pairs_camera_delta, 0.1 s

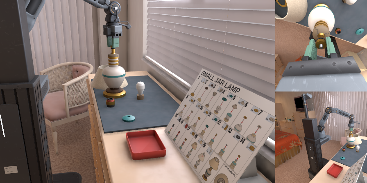R -133 -253 1334, -1 94 33, 72 24 -66, 29. Base. Camera 498, 0 -94 -33

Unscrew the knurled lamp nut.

position x=+0 y=+0 z=+0 rotation rx=+0.0 ry=-1.9 rz=-0.7 grip=-9 | base forward=+0 left=+0 turn_left=+0.0
